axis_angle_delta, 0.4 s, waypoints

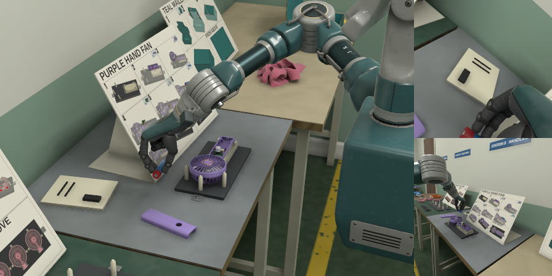R 549 -100 84, 1 4 -100, 98 18 1, 12, tips 15 32 124, 24 59 125, 6 59 125, -10 43 56, -22 42 51. Base. Camera -3 941 783, 34 -82 -47, -92 -39 1

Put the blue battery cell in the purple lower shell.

position: -3.7 -9.3 0.7; rotation: 0.61 0.20 -0.76 1.3; gripper: 0.0; thumb: 0.0 1.0 -0.3; index: -0.1 -0.3 -0.1; middle: 0.0 -0.6 -0.3; ring: 0.0 -0.1 0.0; little: 0.1 -0.1 0.1
base: 0.0 0.0 0.0
